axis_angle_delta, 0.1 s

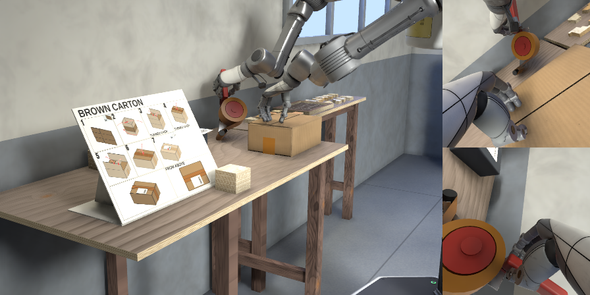R 700 -517 168, 19 -73 -65, 97 24 1, 16, tips 16 33 134, 24 66 135, 6 65 135, -11 65 130. L 523 -238 121, 2 -2 -100, -82 57 -3, 34, tips 15 -27 133, 25 -78 135, 7 -77 135, -12 -79 131. Base. Camera 735 1703 485, -1 -97 -24, -100 1 0

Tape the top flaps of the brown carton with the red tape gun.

right position: 0.0 0.0 0.9; rotation: -0.54 -0.15 0.83 9.6; gripper: 0.1; thumb: 0.3 3.0 -1.1; index: -0.1 -1.5 -0.6; middle: 0.0 -1.0 -0.4; ring: 0.0 -0.1 0.0
left position: 0.0 0.1 -0.5; rotation: 0.81 0.58 0.00 0.1; gripper: 3.8; thumb: -0.1 0.3 0.1; index: 0.0 0.0 0.0; middle: 0.0 0.0 0.0; ring: 0.0 0.1 0.0
base: 0.0 0.0 0.0
